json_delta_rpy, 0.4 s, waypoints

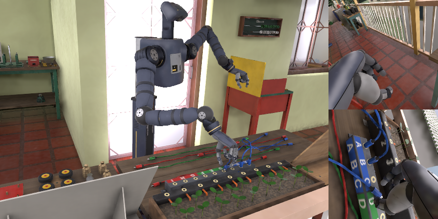R 625 -395 61, 13 -27 -96, 97 24 7, 16, tips 15 25 124, 15 68 125, 6 44 74, -10 41 66, -21 39 60. L 419 414 212, 36 -15 -92, -74 -65 -18, 15, tips 15 -26 124, 15 -68 125, 7 -44 74, -10 -40 66, -22 -39 60. Base. Camera 919 -1349 611, -51 80 -32, 83 55 4

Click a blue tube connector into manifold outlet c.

{"right": {"position": {"x": 0.4, "y": 2.0, "z": 7.3}, "rotation": {"roll": -16.9, "pitch": -4.6, "yaw": -1.8}, "grip": 0.16, "thumb": {"thumb_x": 0.2, "thumb_y": 0.5, "thumb_z": -0.1}, "index": {"index_x": 0.0, "index_y": 0.0, "index_z": -0.5}, "middle": {"middle_x": -0.1, "middle_y": 0.2, "middle_z": 0.4}, "ring": {"ring_x": 0.0, "ring_y": 0.1, "ring_z": 0.0}, "little": {"little_x": 0.3, "little_y": -0.1, "little_z": 0.0}}, "left": {"position": {"x": 0.1, "y": 0.1, "z": -0.1}, "thumb": {"thumb_x": 0.1, "thumb_y": 0.1, "thumb_z": -0.3}, "index": {"index_x": -0.2, "index_y": 0.3, "index_z": 0.0}, "middle": {"middle_x": -0.1, "middle_y": -0.2, "middle_z": 0.1}, "ring": {"ring_x": 0.0, "ring_y": 0.7, "ring_z": -0.1}, "little": {"little_x": 0.2, "little_y": 0.0, "little_z": 0.0}}}
